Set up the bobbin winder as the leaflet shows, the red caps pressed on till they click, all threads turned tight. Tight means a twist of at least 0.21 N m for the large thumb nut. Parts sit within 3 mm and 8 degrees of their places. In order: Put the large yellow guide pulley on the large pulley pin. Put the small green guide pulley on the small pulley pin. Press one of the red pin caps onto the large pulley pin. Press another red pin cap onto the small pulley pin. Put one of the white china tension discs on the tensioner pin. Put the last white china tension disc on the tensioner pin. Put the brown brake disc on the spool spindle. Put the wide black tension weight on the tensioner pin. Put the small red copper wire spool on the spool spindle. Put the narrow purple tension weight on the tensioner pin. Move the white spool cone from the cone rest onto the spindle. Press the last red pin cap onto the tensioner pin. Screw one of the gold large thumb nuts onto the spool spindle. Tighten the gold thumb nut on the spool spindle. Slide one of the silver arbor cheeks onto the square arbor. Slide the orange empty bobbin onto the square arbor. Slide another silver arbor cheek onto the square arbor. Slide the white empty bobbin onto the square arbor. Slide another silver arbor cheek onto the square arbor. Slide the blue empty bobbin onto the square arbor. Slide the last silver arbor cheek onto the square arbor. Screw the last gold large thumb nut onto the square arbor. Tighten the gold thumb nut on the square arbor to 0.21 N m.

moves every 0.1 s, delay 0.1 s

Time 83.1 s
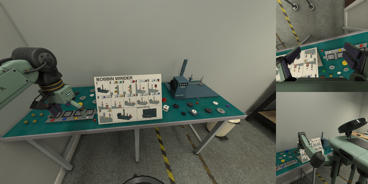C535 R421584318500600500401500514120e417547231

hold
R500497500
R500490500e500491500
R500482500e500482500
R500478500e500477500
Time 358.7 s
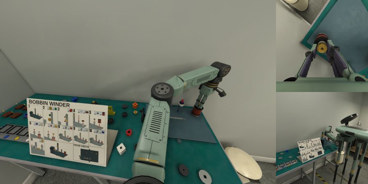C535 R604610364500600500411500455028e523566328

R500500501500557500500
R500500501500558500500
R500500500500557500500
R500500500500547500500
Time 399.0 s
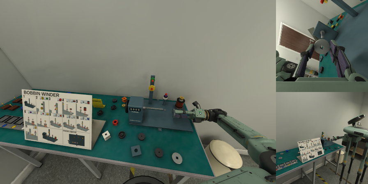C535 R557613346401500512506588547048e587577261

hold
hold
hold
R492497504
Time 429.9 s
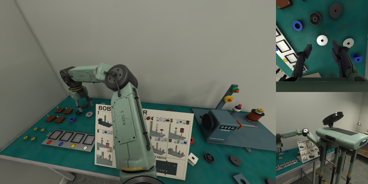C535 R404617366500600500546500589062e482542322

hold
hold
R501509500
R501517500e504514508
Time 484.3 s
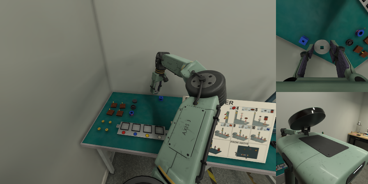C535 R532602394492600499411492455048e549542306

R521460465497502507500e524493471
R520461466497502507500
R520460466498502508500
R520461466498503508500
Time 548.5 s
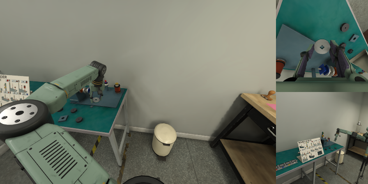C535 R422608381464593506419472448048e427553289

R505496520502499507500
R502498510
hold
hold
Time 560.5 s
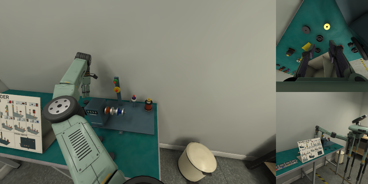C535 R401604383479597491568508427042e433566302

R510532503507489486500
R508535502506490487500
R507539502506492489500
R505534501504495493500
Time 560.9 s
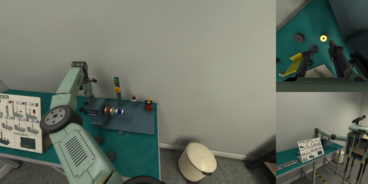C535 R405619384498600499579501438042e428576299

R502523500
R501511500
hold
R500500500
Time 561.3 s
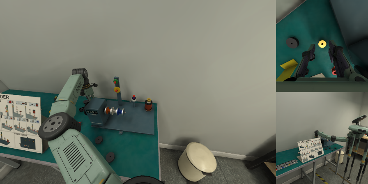C535 R405625384500600500580500439042e427579297

hold
R500501500
R500506499
R499513497
R499518497
R500519499
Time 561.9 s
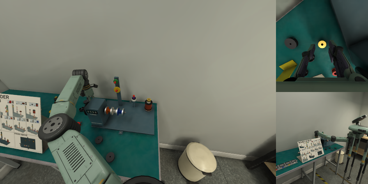C535 R405629383500600500579500439042e426582296

R500515500
R500511500
R499505500
hold
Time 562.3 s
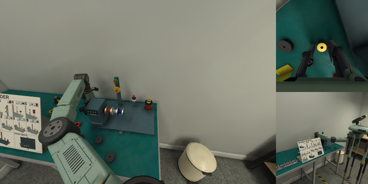C535 R405634383500600500579500439042e425584296

hold
R500500500500500500478
hold
hold
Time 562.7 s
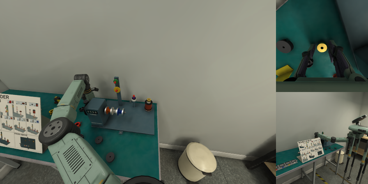C535 R405635383500600500579500439038e425584296

hold
hold
hold
hold
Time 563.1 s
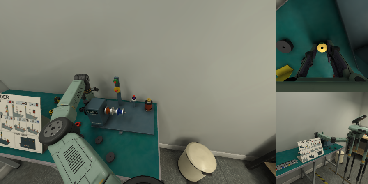C535 R405635383500600500579500439028e425584296

hold
R500500500500500500490
hold
hold
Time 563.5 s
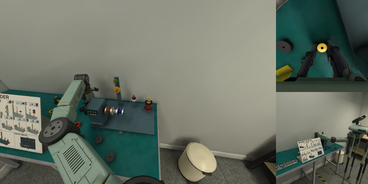C535 R405635383500600500579500439028e425584296

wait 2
R500491500
R500480500e501495501
R500465500501500500500e502486502
R501457500502499502500
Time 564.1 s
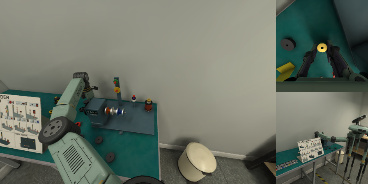C535 R405630383500600500579500439028e426584296

R503451502504497507500
R505451504507496511500
R505458504509495514500
R506467504510495514500
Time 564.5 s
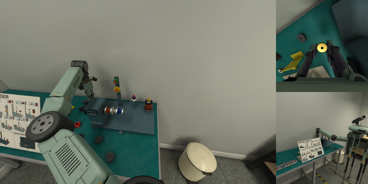C535 R406607384486599509581517444028e424571292

R506471504510494515500
R507472504511494515500
R507473503511495515500
R507474502511495515500e496490490
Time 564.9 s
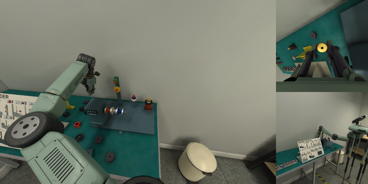C535 R409596386464591522579542455028e422565286

R508473501510495515500
R509474500510494514500
R508476500510494514500
R507478500509495513500
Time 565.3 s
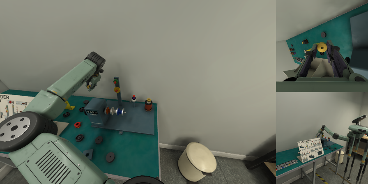C535 R412586386444577531571564469028e421561283

R506483500506497510500
R504489500504498507500
R502495500
R500498500501499501500
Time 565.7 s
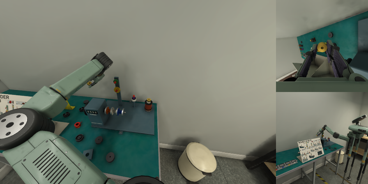C535 R414581386435568533564573477028e422558283

hold
hold
hold
B498497500
B495493500
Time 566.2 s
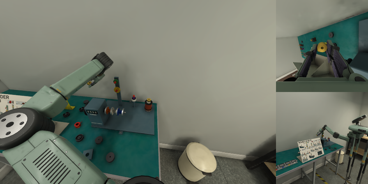C535 R414581386435568533565573477028e422558283

B492487500
B489482500
B486477500
B483473500
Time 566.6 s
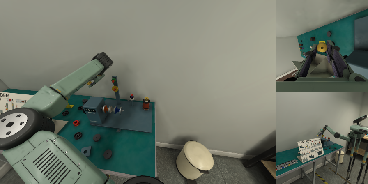C535 R414581386435568533565573477028e422558283

B480469500
B478466501
B476462501
B474459501
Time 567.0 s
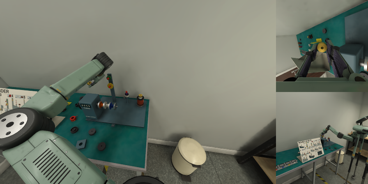C535 R414581386435568533565573477028e422558283

B473457500
B472457500
B471456500
B471455500
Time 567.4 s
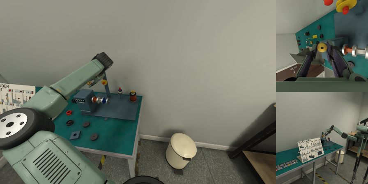C535 R414581386435568533565573477028e420558285

B472455500
B472456501
B473458501
B475461500
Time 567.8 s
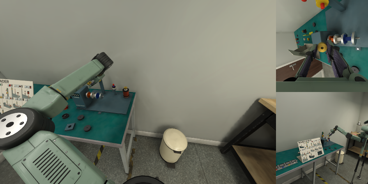C535 R414581386435568533565573477028e422558283

B477463500
B479466500
B481470501
B483475500
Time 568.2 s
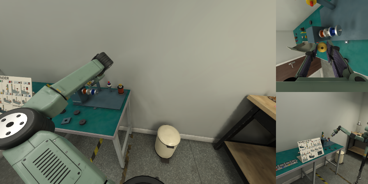C535 R414581386435568533564573477028e422558283

B487480500
B490483500
B493488500
hold
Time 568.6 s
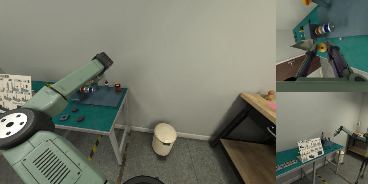C535 R414581386435568533565573477028e421558284

hold
hold
hold
hold
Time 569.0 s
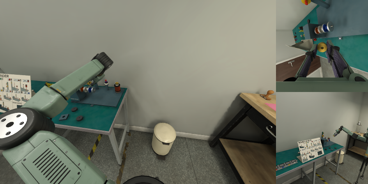C535 R414581386435568533565573477028e422558283

R501503502501499502500
R503508505502497505500
R505514508504495509500
R506518510506494512500
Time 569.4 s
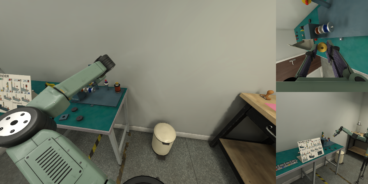C535 R415584388429563533560578481028e423559285

R507522512507493514500
R509523513507493514500
R509523513507493515500e516505526
R509523513507493515500e520501528
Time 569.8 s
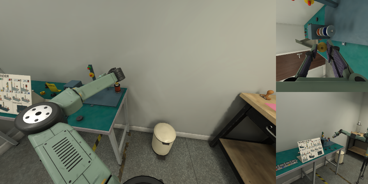C535 R418593393415544530545589495028e428562294

R509523514507492515500e525500531
R509523514507492514500e528504533
R509522513507493514500e530507533
R509523513508493514500e532512533
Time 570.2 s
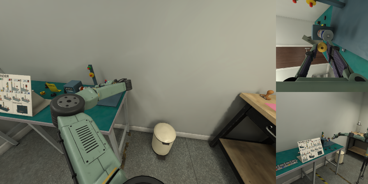C535 R422603398405522523524597509028e439564308

R509521513507493514500e534515532
R509519512506494512500e533515528
R507514508505496509500e526511520
R505509505504497506500e518508512
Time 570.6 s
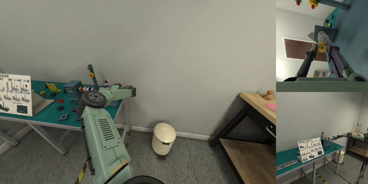C535 R425611403401503516506598519028e452569319

R501504502e508505506
hold
R500500500
hold
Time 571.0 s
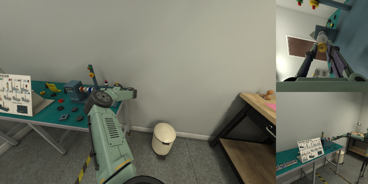C535 R426612404401500514503598521028e454571321

R499500500
R492500501
R484500503
R477500504
R476500504500501500500
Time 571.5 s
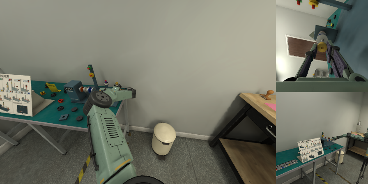C535 R423612404401500514503598521028e454571320

R481500503
R487500502
R491500501
R492500500
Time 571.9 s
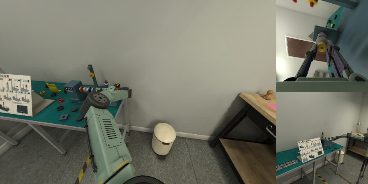C535 R415612406401500515504598521028e451571319

R492500501
R493500501
R496500501
R498500500
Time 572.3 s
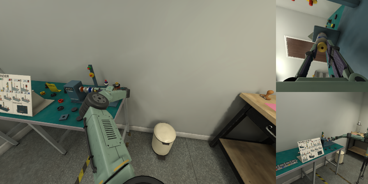C535 R411612406401500515503598521028e451572319

hold
hold
R498500500489500502500
R498500500475500504500
R498500500460500506500
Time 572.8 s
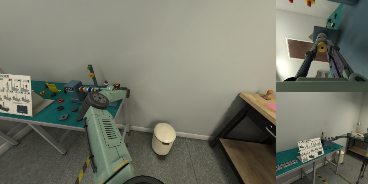C535 R411612406401500515502599511028e451571319

R498500500451500507500
R498500500445500508500
R498500501443500509500e508492502
R498500501443500508500e503498501
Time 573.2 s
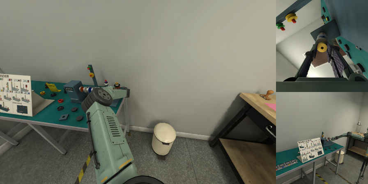C535 R411612406401501515492583445028e455567320

R498500501443500508500e498502499
R498500500443500508500
R498500500442500509500e500501500
R498500501443500508500e500502500
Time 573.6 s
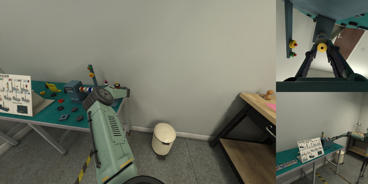C535 R411612406401501514486505401028e456566321

R498500501445500508500e499503500
R498501500444500508500e502499501
R498501500443500508500e501499500
R498501500443500508500e499501499
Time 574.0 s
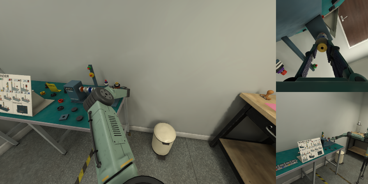C535 R411612407401501514488440421028e456567321

R498501500445500508500e500501500
R498501500455500506500
R498501500468500504511
R498501500492500501500
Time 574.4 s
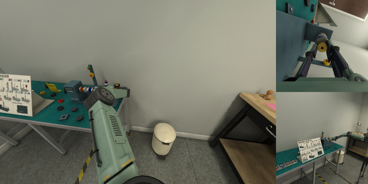C535 R411612407401500514497402482029e457566322

R499501499516501497500
R500500499537501494500e488508496
R501499500550500493500
R499500500556499492500
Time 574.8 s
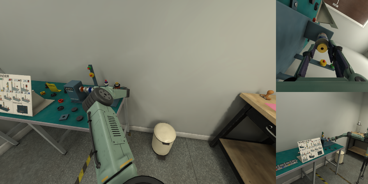C535 R411612406401501514492413451039e455567321

R500500501557500492500
R500499500557500492500
R501500500557500492500
R500500500556500492500e494508498
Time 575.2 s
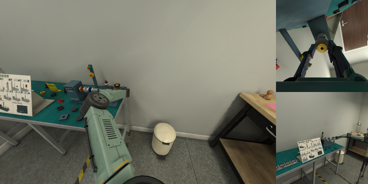C535 R411612407401501514486477404039e451572319

R500500500556500492500e499501500
R500499500557500492500e500498500
R500499500558500492500e499501500
R500500500558500492500e500500500
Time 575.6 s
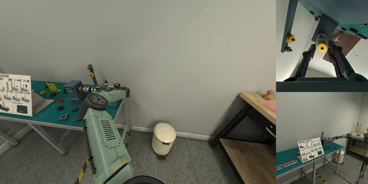C535 R411612406401501515489563423039e450574318

R500501500557500492500e501500501
R500500500556500492500e500498499
R500500499555500492500e500499500
R500500500545500493500
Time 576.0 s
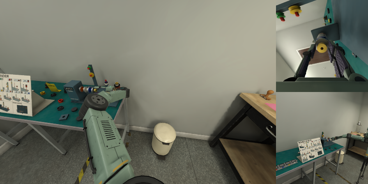C535 R411612406401500515499600492039e450573318

R500500500533500495487e498501498
R500500500508500499500
R500500500483500503500
R500500500462500506500
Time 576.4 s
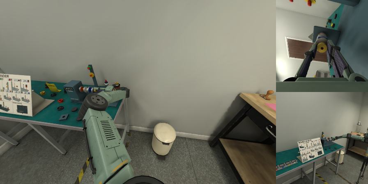C535 R411612406401500515502599514028e450573318

R500500500450500507500
R500500501444500508500
R500500501443500508497
R500501500443500508500e509492504
